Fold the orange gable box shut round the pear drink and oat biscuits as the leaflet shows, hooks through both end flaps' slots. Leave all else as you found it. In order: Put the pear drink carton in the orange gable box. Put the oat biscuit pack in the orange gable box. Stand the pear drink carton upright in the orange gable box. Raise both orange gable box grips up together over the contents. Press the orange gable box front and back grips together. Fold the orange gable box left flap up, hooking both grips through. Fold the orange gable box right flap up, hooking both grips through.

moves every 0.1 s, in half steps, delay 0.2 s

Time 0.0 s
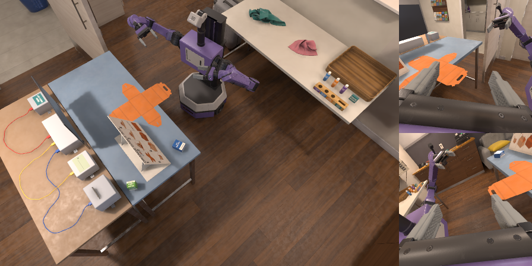C564 R416840604564522427424526441094e394883705 L498837533405517527531524592094e607884543

hold
R500498500 L500498500
R500492500e500492500 L500492500e500492500
R500482500e500482500 L500482500e500482500
R500470500e500470500 L500472500e500470500
R500460500e500460500 L500460500e500460500
R500450500e500452500 L500450500e500452500
R500442500e499444498 L500440500e499444498
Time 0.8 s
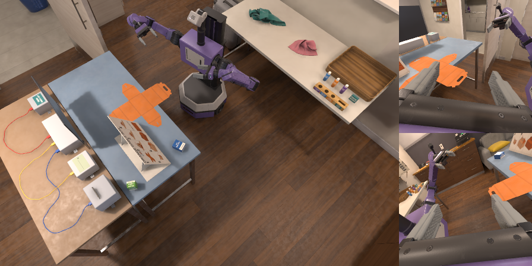C564 R416837604564522427424526441094e394881705 L498834533405517527531524592094e607882543

R500432500e498438494 L500432500e495438496
R500434500e499440496 L500434500e498440497
R500438500e498442497 L500438500e499442498
R500442500e500444500 L500442500e500444500
R500444500e500444500 L501442502e500444500
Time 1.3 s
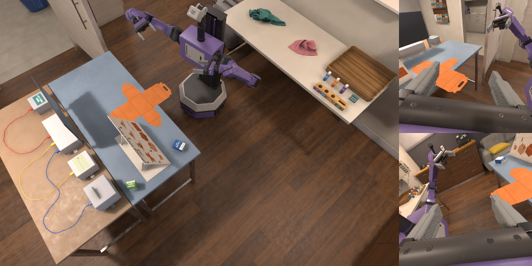C564 R416825604564522427424526441094e394871705 L498822533405517527531524592094e606872543

R500446500e501444502 L501446502e501446502
R501444502e500444500 L500444500e500444500
R500444500e500444500 L500446500e500444500
R500446500e500446500 L500446500e500444500
R500446500e501446502 L500446500e501446502
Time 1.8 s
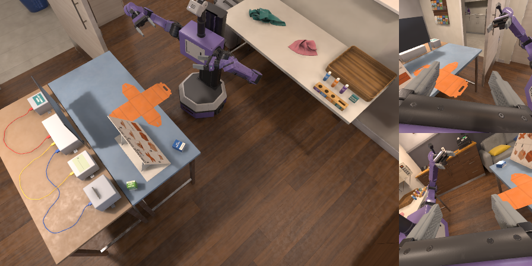C564 R416814604564522427424526441094e394860705 L498811533405517527531524592094e606861543

R500446500e501446502 L500446500e501446502
R500446500e501446502 L500446500e500446500
R500446500e500446500 L500446500e500446500
R500448500e500448500 L500448500e500448500
R500446500e500448500 L500446500e500448500
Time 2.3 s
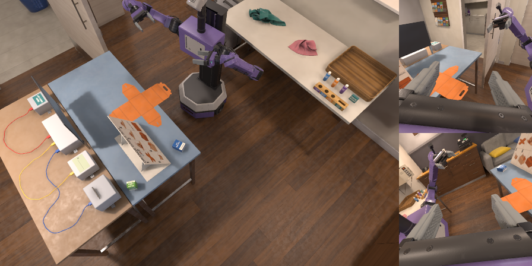C564 R416803604564522427424526441094e394849705 L498800533405517527531524592094e606850543

R500446500e500448500 L500446500e500448500
R500446500e500448500 L500446500e500448500
R500448500e500448500 L500448500e500448500
R500450500e500450500 L500450500e500450500
R500450500e500452500 L500450500e500450500
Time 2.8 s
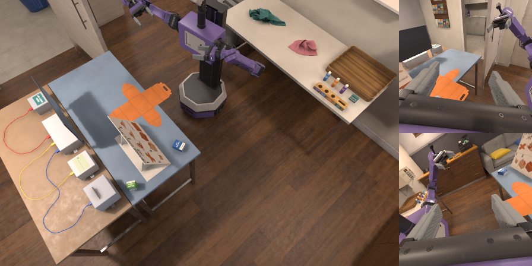C564 R416793604564522427424526441094e394838705 L498790533405517527531524592094e606839543

R500452500e500452500 L500452500e500452500
R500452500e500452500 L500452500e500452500
R500454500e501452502 L500454500e501454502
R501452502e501452502 L500452500e500452500
R501452502e500452500 L501452502e500452500
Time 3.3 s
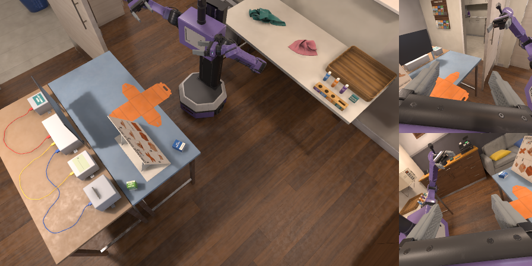C564 R416782604564522427424526441094e394827705 L498779533405517527531524592094e606828543

R501452502e500454500 L501452502e500452500
R500452500e500452500 L500452500e500452500
R500452500e500452500 L500452500e500452500
R500452500e500452500 L500452500e500452500
R500454500e500454500 L500454500e500454500
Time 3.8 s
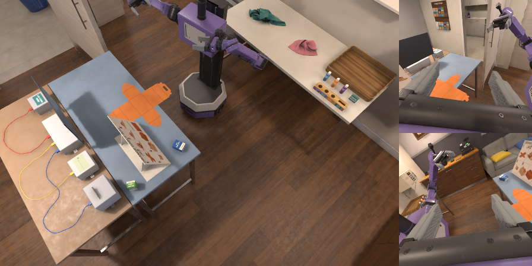C564 R416774604564522427424526441094e394820705 L498771533405517527531524592094e606821543

R500458500e501456502 L500458500e501456502
R500466500e502460506 L500466500e505460504
R500476500e502470506 L500476500e505470504
hold
hold
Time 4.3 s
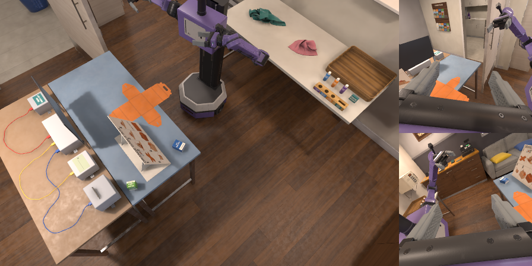C564 R416766604564522427424526441094e394811705 L498763533405517527531524592094e606812543

hold
hold
B500500501
B503500506
B507500515
B512500525
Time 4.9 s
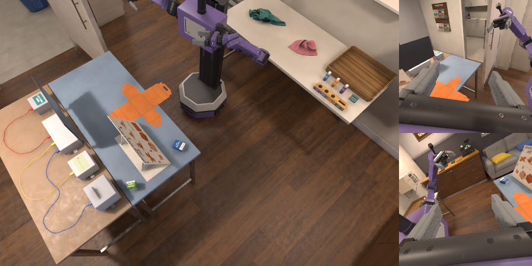C564 R416765604564522427424526441094e394809705 L499762533405517527530524592094e607810543

L501502494 B516500534
B520501542
R501500494 B524501550
B528501557
B531502563
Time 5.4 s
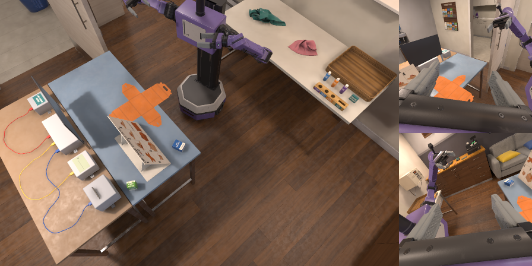C564 R417765589571522433430526434094e385809688 L506762526403517518521524595094e612810547

L500500497 B534502570
B536502574
B538503577
B539503582
B540503582
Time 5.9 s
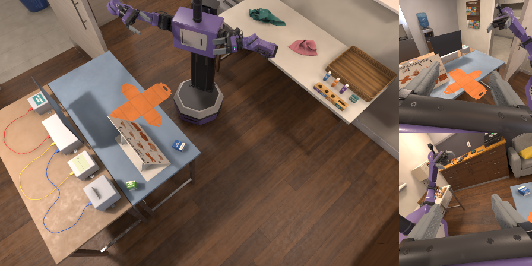C564 R426765548586522455450527417094e368808628 L528762512402517491495524597094e627810562

B540503582
L503500500 B540503582
B539503581
B538503578
B537503574
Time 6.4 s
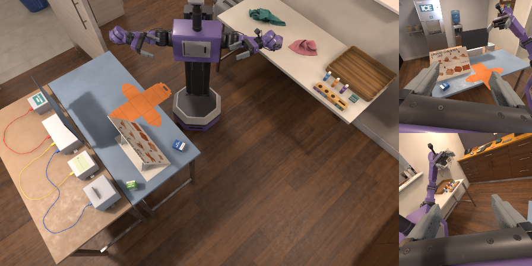C564 R449765506596522483478527406094e369808566 L557762503409517462466524591094e636810581

B534503569
B531502563
B528502556
B525502550
L498498501 B521501543
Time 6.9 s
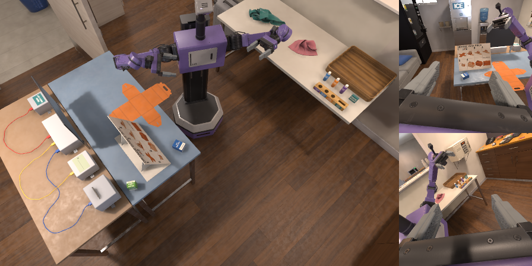C564 R478765478597522509503527404094e385808516 L584762503422517439444524579094e639810598

B517501533
R497500502 L497498500 B512501525
L496498501 B508501517
R494498505 B504501508
R495498504 B504501503
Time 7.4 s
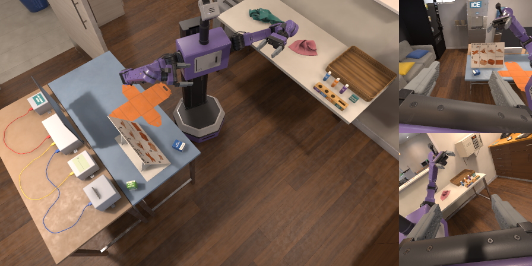C564 R495765467595522521515527405094e395808497 L597762505431517430434524571094e639810605

L497500500 B510501501
B518501502
B527501501
B535501500
B542500500
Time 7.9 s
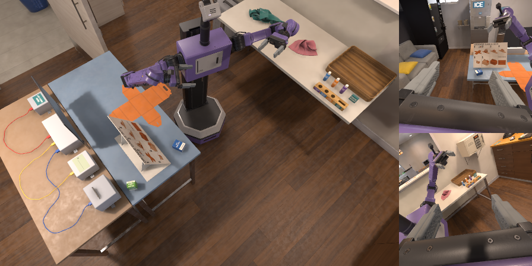C564 R498764463595522523517526405094e398809490 L599761504432517428432524570094e640809603

B548500501
B554500503
B559500504
B564500505
B568500506
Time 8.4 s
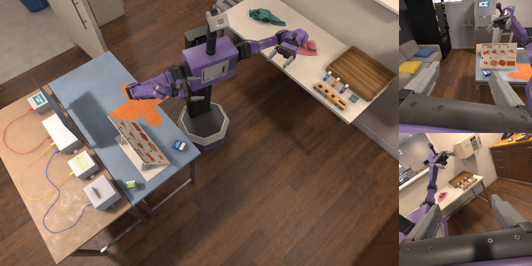C564 R511765439594522525519526405094e413809461 L612761481434517427431524568094e652809579

B570500506
B572500507
R500500500 B573500508
B572500508
B571500508
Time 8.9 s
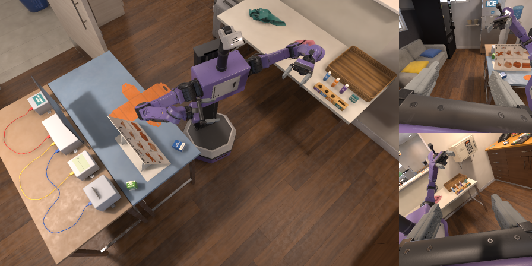C564 R528765409594522527521526406094e428809432 L628762453435517426430524567094e665809555

B569500508
B566500508
B561500507
B557500507
B551500506
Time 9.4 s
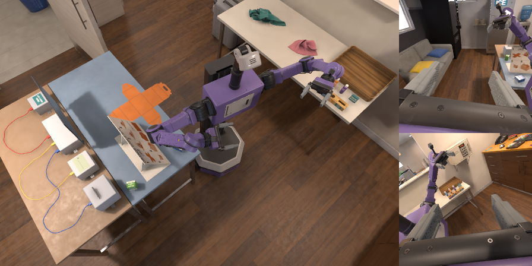C564 R549765375593522530523527406094e447808396 L647762422437517424428524565094e681809525

B545500506
B538500505
B531500504
B522500503
B514500502
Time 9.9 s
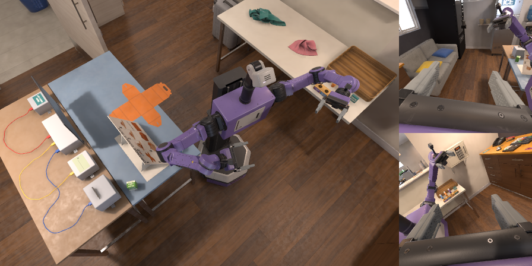C564 R565765350592522532526527407094e464808368 L662762399439517423426524563094e694809503

B507500501
B504500496
B508500487
B516500475
L501502492 B523499464
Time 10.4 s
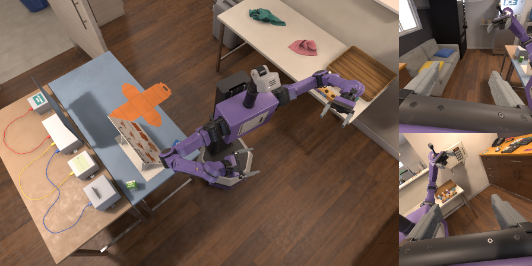C564 R568765346592522532526526407094e466808364 L665762395439517423426524563094e696809499

R502504489 B529499453
B535498445
B540498437
R497500500 L498500497 B544497431
B547497426
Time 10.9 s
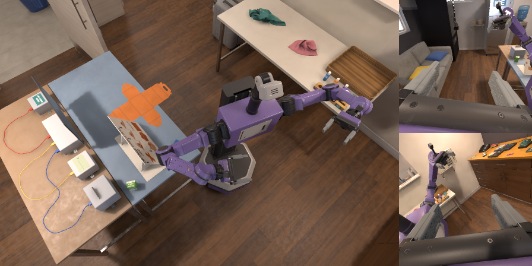C564 R558765336596522518512526404094e460809368 L661762371429517432436524573094e707809469

B550496422
B551496420
R496500501 B552496420
B551496421
B550496423
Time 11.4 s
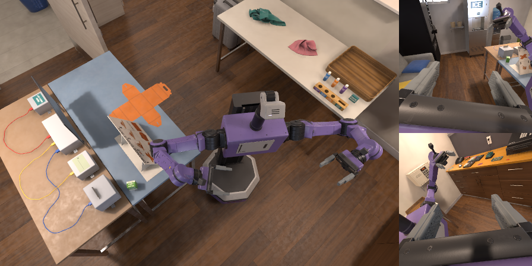C564 R533765318597522488482526405094e448809381 L642762320411517457461524589094e715809393

B547496427
R498500501 B544497433
B540497440
B535498448
B528498456
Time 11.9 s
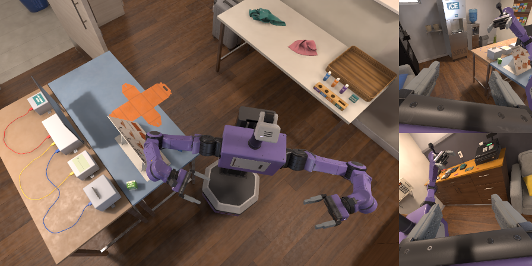C564 R509765310591522464459527413094e443809391 L614762284403517481485524596094e706809343

R502498503 B522499466
L505498506 B516499476
B509499487
R506498501
R504498502
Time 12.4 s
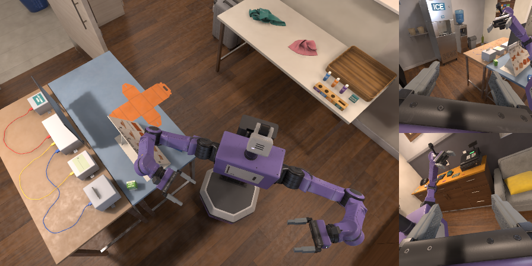C564 R493765308584522451447527420094e441809397 L594762266402517496500524597094e694809311

L504498505
R500500500
hold
hold
hold
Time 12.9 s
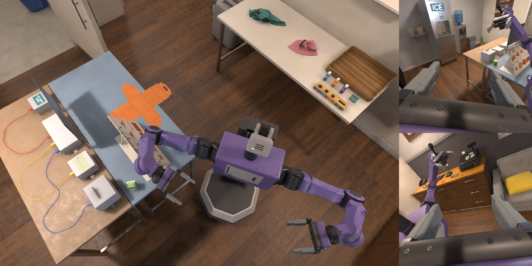C564 R493765308584522450446526420094e441808397 L594762266401517496500524597094e693809309

hold
B500500499
B500500494
B501500486
B501500477
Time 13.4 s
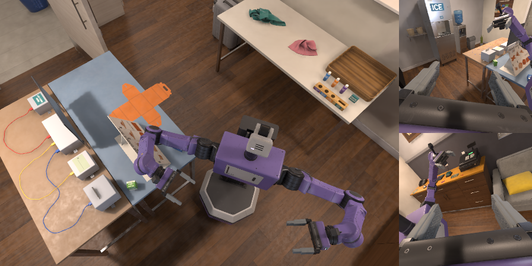C564 R493765308584522450446526420094e441808398 L593762266401517497501524597094e693809309

L497500500 B501500469
R497500502 B501500461
B502500454
B502500448
L497500500 B502500442
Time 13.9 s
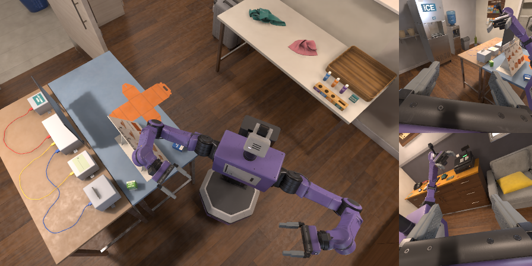C564 R486765317578522441437526427094e444809414 L581762264402517507511524596094e683809294

B502500436
B503500431
B503500426
R498500501 L498500501 B503500422
B503500419
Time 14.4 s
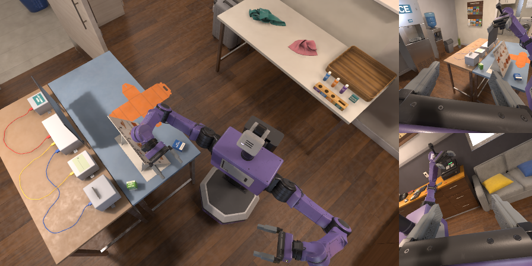C564 R475765335564522427424526441094e453809437 L557762264405517527531524592094e665809274

B503500418
B503500416
B503500415
B503499415
B503499417
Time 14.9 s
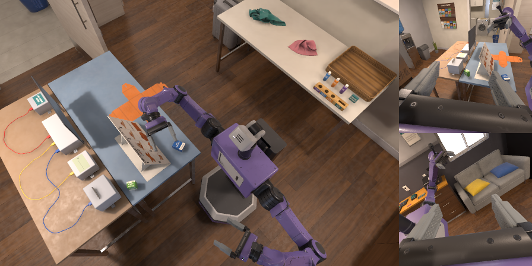C564 R466765369537522410409526469094e482809474 L520762275419517557559524577094e621809247

B502499419
B502499421
B503499424
B503499428
B502499433
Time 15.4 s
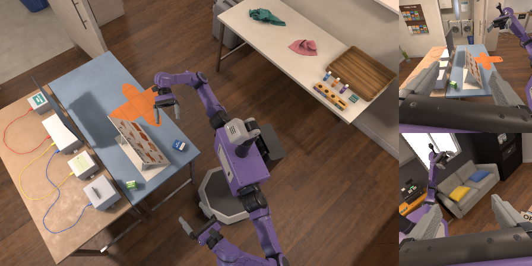C564 R468765401508522403404526498094e514809496 L491762295440517578580524556094e580809238

B502499438
B502499444
R502500499 B502499451
B501499458
L500500497 B501499466
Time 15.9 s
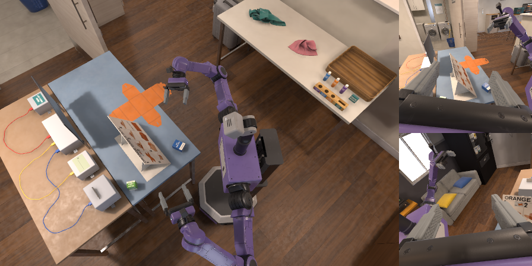C564 R475765422487522403405526519094e537809505 L475762313458517589590524537094e553809238

R500500497 B500499473
B500499481
B500499488
L500500497
R498500497
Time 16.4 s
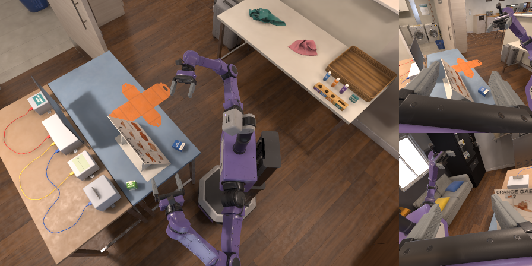C564 R481765433475522406408526530094e553809508 L468762325470517594594524526094e536809241

hold
hold
hold
hold
R497544492512500499500 L472538506491500494486
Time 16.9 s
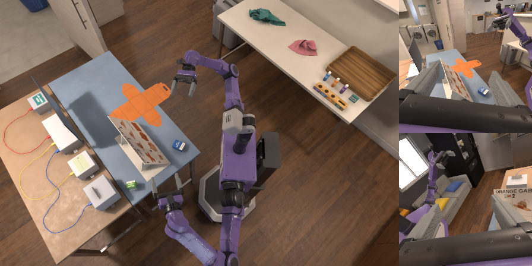C564 R481765433475522406409526531094e553808508 L467762326470517594594524526094e536809241

R492588483522500496500 L446576511480498490500
R487624477532500496500 L425608517472498486500
R486638475534500495500 L415620517471498485500
R486642475536500495500 L413624518469498486500
R489644476536500495500 L415626517468496484500
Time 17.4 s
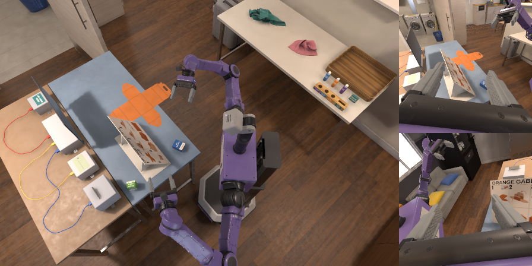C564 R480778431475533409409524534094e554810508 L460773327470527592595522524080e534808242

R489642476536500495500 L415626517468496484500
R489642476536500495500 L415624517468496484500
R489642476536500495500 L412624517468496484500
R489642476538500494500 L414624515468496484500
R490642477536500495500 L415624517468496484500
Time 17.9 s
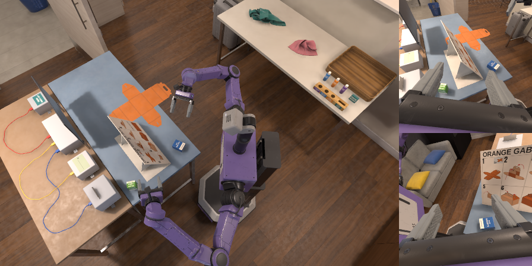C564 R477806426477554419410519539094e555812508 L443797331473549583596517521080e524804245

R489640478538500497500 L415626517469496486500
R489640478538500497500 L419626519469496486500
R489640478538500497500 L420626520469496486500
R489640478536502495500 L424628522468496484500
R490640480536502495500 L427628526466498485500
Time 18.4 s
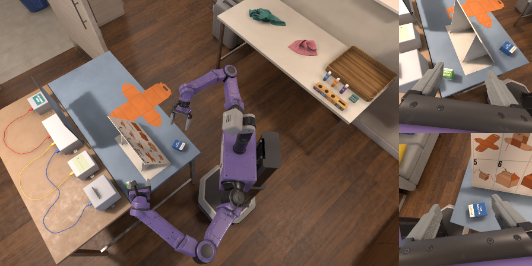C564 R474834421479573435410512543094e551812508 L426821335478568570597511520080e510800252

R490638480536500495500e429498486 L432630529466498485500
R490638480536500495500 L437630533468496487500
R489638478536500495500 L439630536469496486500
R489630478535500496500 L443630538469496486500
R494594485526500498500 L445630540469496486500
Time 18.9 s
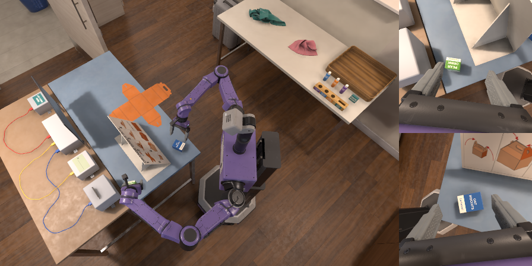C564 R472861417483588455411505545094e538811506 L413847340485583553598505519080e495799266

R497554492 L449624539470496487500
L465590529478498491500
L479550519486498495500
hold
hold
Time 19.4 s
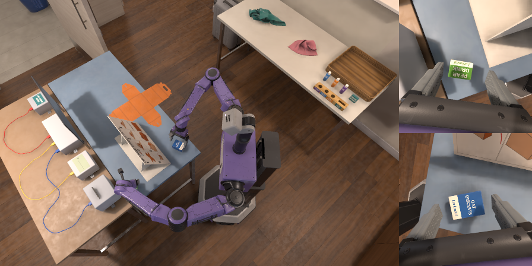C564 R471876415484593468411500545094e526811502 L403870347493593537598500520080e481804287

hold
hold
R500528500 L494528499498500501496
R500558500500498500500 L490556497500498503500
R500582500 L490582497
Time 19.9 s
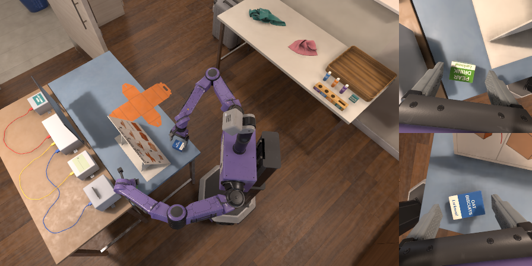C564 R471876415484593468411500545094e526811501 L402871348493593535598500521080e480805290

R499586498 L493586498
R500566500 L497568500
R501542502 L500542500500500500500
hold
hold
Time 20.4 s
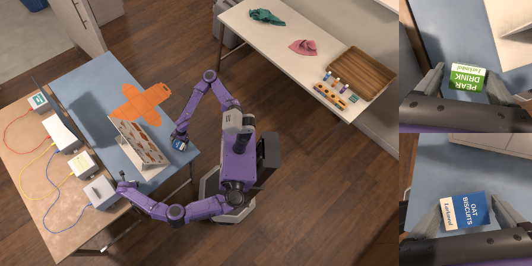C564 R471890415485593468410501544094e523815500 L401886347492593535598500522076e478813292

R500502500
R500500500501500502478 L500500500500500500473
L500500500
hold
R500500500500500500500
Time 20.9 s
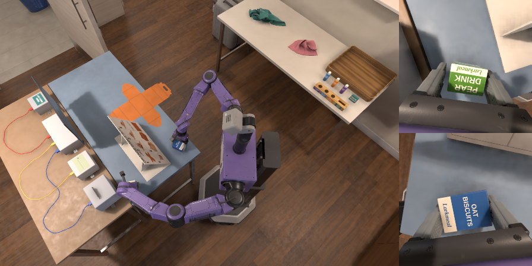C564 R471891415484593468410500545078e523815500 L401887347492593535598500522057e478813292

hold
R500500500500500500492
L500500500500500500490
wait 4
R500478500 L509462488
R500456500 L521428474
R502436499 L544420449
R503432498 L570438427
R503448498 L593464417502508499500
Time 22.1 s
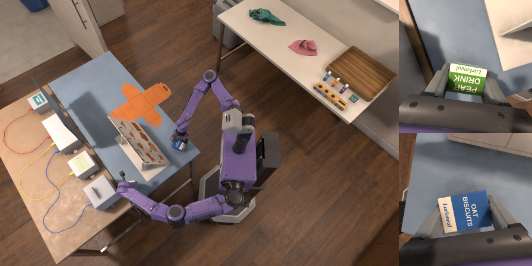C564 R471889415484593468410500545077e524814500 L402883346492593535598501522056e479811289

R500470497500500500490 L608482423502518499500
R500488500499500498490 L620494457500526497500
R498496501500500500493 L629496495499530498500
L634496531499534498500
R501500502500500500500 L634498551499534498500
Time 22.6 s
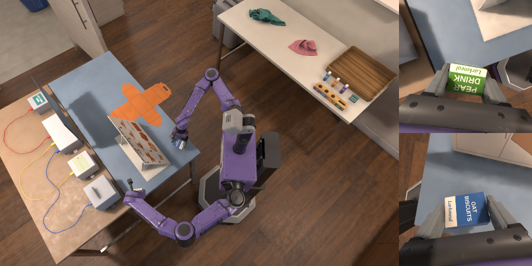C564 R471880415484593468410500544077e525811501 L418875332493593536599501516056e491804269

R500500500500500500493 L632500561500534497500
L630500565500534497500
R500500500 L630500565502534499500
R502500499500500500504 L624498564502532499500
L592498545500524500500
